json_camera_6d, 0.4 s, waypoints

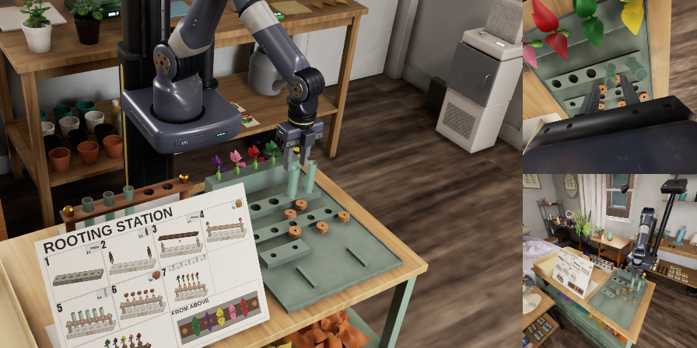R 87 -28 1591, -8 81 58, 84 -25 47, 39. Base. Camera 1019, 8 -81 -58
{"arm": {"position": [0.087, -0.028, 1.591], "rotation": [-0.530, -0.525, 0.665, 0.844, -0.252, 0.474], "gripper": 0.039}, "base": [0.000, 0.000, 0.000]}

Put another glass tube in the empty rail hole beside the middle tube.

{"arm": {"position": [0.085, -0.012, 1.602], "rotation": [-0.530, -0.527, 0.664, 0.844, -0.251, 0.474], "gripper": 0.039}, "base": [0.000, 0.000, 0.000]}
